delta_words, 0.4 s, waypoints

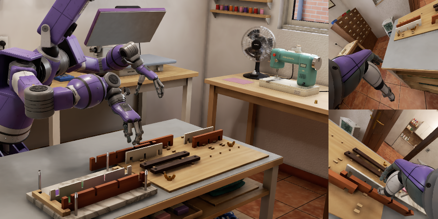R -88 566 1601, 8 99 -8, 68 -11 -73, 22, tips 15 28 124, 24 65 125, 6 66 125, -10 40 66. L -51 533 2161, 0 100 0, -98 0 21, 96, tips 15 12 123, 21 -106 124, 4 -106 125, -13 -107 122. Base. Camera 654, 1 27 96, 100 -4 0

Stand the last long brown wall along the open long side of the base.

R left 56 down 7 near 36 tipaway 5 tipleft 5 open 1t500499500i500501500m500501500r500500501 L right 0 tipaway 0 B500500500
